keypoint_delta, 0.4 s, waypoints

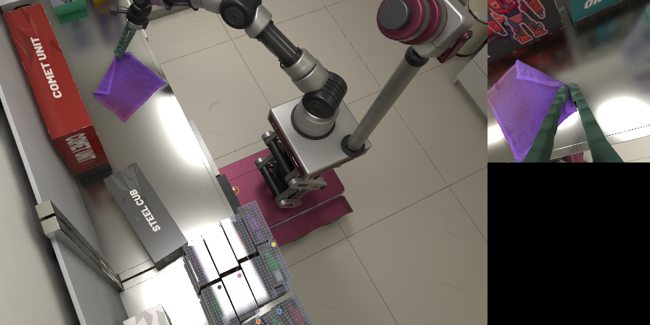R -318 1415 1028, -44 86 -26, -32 12 94, 3. Camera 1837, 9 91 39, 100 -10 0

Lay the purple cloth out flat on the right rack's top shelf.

R499500502500499497498500506
